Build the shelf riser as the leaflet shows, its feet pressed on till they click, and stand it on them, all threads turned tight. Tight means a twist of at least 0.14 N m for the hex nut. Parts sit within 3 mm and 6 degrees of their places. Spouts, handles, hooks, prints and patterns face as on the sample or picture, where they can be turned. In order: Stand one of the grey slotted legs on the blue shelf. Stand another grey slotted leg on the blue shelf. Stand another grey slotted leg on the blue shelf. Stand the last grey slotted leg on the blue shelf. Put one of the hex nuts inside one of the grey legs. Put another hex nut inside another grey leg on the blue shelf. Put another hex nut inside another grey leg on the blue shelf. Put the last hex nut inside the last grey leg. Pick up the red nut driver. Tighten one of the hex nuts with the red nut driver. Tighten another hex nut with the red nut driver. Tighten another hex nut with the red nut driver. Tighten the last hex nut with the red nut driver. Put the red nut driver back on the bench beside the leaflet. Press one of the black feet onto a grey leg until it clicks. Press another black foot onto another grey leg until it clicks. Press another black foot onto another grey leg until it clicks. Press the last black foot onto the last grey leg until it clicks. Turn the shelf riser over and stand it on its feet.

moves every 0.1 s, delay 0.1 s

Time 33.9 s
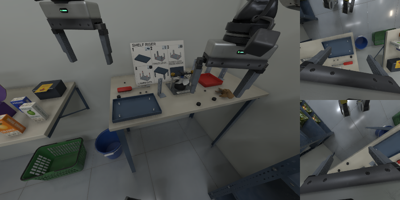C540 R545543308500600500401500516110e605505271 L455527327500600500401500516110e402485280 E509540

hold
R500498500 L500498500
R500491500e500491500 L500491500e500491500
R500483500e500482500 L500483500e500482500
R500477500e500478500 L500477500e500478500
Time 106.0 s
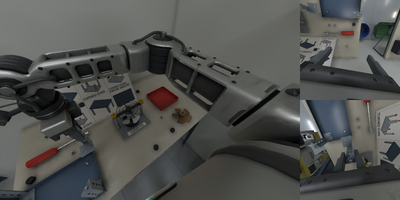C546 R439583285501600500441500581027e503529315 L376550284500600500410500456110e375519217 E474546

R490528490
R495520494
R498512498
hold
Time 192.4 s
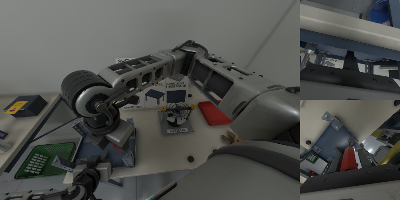C546 R475582281500600500596500473046e528534328 L450621286495570572400500493000e386559236 E474546

R499501500500452500500
R500500500500449500500
R500500501500448500500
R500500501500449500500
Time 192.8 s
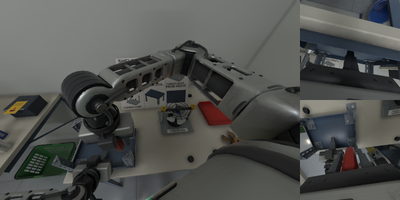C546 R475582281500600500593500537046e529534328 L450621286495570572400500493000e386559236 E474546

R500500500500449500500
R500500500500448500500
R500500500500448500500
R500500501500449500500
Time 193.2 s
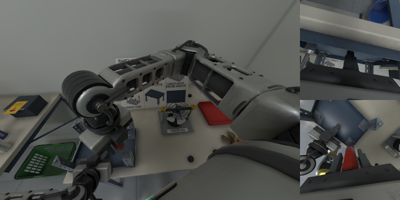C546 R475582281500600500529500596046e529534328 L450621286495570572400500493000e386559236 E474546

R499500501500449500500
R499500500500449500500
R500500500500448500500
R500500500500448500500
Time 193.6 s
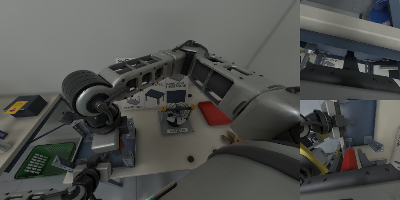C546 R475582281500600500462500593046e529534328 L450621286495570572400500493000e386559236 E474546

R500500500500449500500
R500501500500449500500e500495500
R500501500500449500500
R500500501500449500500
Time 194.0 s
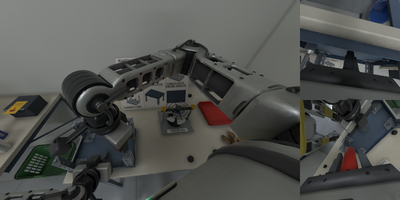C546 R475582281500600500408500539046e529532328 L450621286495570572400500493000e386559236 E474546

R499500501500448500500
R499500500500448500500
R500500500500449500500
R500500500500449500500
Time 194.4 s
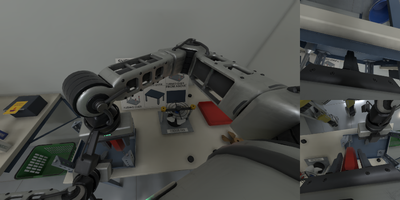C546 R475582281500600500412500453046e529533328 L450621286495570572400500493000e386559236 E474546

R500500500500448500500
R499500500500448500500
R499500500500450500500
R500500501500458500500
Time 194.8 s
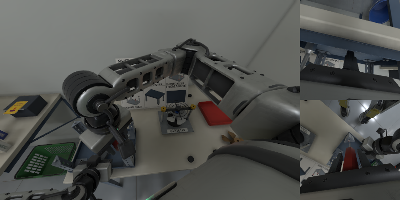C546 R475582281500600500470500404046e529533328 L450621286495570572400500493000e386559236 E474546

R500500501500467500500
R500500500500482500500
R500500500500494500500
hold
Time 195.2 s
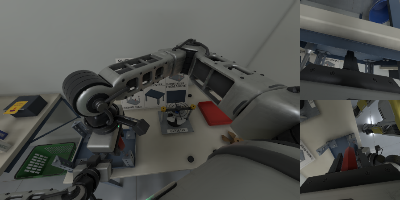C546 R475582281500600500502500400046e529533328 L450621286495570572400500493000e386559236 E474546

hold
R499500500500501500460
R499500500500501500460
R500500500500500500460
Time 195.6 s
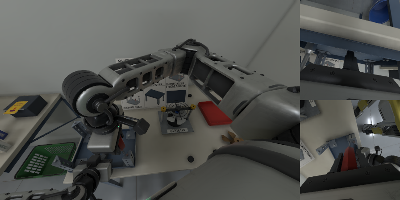C546 R475582281500600500501500400029e529533328 L450621286495570572400500493000e386559236 E474546

hold
R500501500500502500500
R500501501500515500500
R500501501500530500500
R500501500500542499500
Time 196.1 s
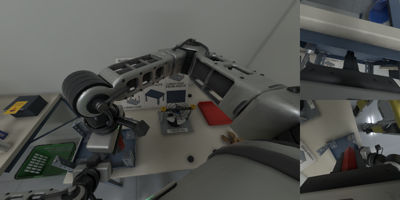C546 R475582281500600500485500401029e529533328 L450621286495570572400500493000e386559236 E474546

R500501500500549499500
R500501500500551500500
R500501500500551500500
R500501500499551500500
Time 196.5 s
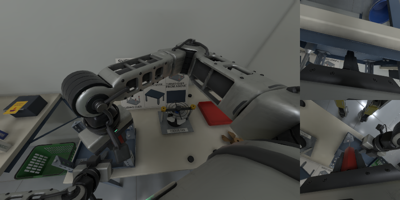C546 R475582281500600500423500437029e528533328 L450621286495570572400500493000e386559236 E474546

R500501501499552500500
R500501500499552500500
R500501500500551500500
R500501500500551500500
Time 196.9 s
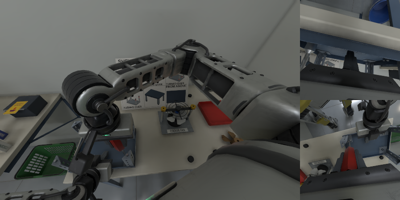C546 R475582281500600500402500520029e528533328 L450621286495570572400500493000e386559236 E474546

R500501500499552500500
R500501500499552500500
R499501500500551500500
R499501500500551500500
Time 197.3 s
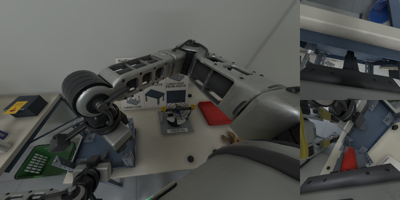C546 R475582281500600500437500578029e528533328 L450621286495570572400500493000e386559236 E474546

R500501500500552500500
R500501500499552500500
R500501501500551500500
R500501500500551500500e500497500
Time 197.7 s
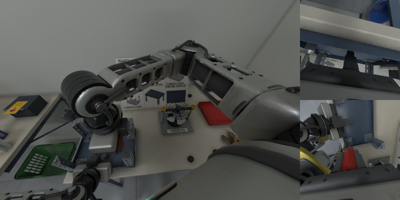C546 R475582281500600500511500599029e528534328 L450621286495570572400500493000e386559236 E474546

R500501500500552500500
R500501500500552500500
R499501501500551500500
R499501501500551500500
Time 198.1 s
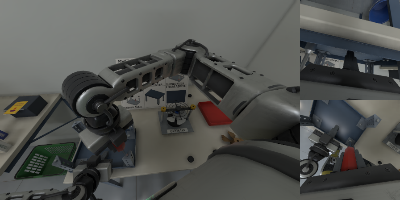C546 R475582281500600500578500563029e529533328 L450622286495570572400500493000e386560236 E474546

R500501500500552500500
R500501500500552500500
R500501500500550500500
R500501501500542500500
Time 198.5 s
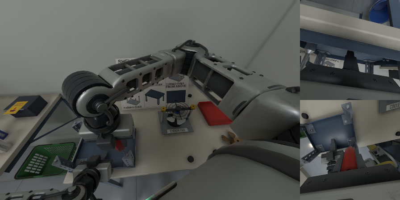C546 R475582281500600500598500480029e529534328 L450622286495570572400500493000e386560236 E474546

R500501501500532500500
R500501501500519500500
hold
hold
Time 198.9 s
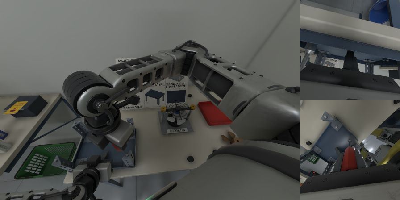C546 R475582281500600500587500451029e529534328 L450622286495570572400500493000e386560236 E474546

R499501500500500500517
hold
hold
hold
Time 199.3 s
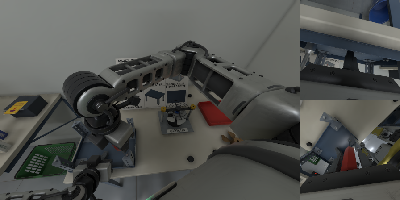C546 R475582281500600500587500450046e529534328 L450622286495570572400500493000e386560236 E474546

R500499501500497500500
R500499501500484500500
R500500500500470500500
R500501500500459500500
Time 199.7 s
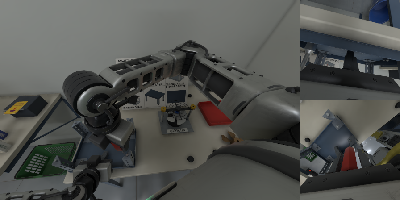C546 R475582281500600500598500480046e529534328 L450622286495570572400500493000e386560236 E474546

R500501500500452500500
R500500501501449500500
R500500501501448500500
R499500500500448500500
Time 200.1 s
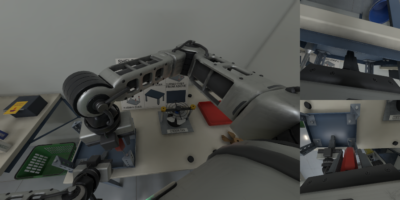C546 R475582281500600500589500546046e529534328 L450622286495570572400500493000e386560236 E474546

R499500500500449500500
R500500500500449500500
R500500500500448500500
R500500500500448500500
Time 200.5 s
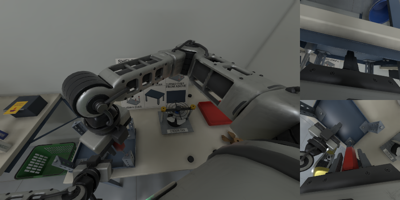C546 R475582281500600500520500598046e529534328 L450622286495570572400500493000e386560236 E474546

R500500501500449500500
R500500501500449500500
R499500500500449500500
R499500500500449500500
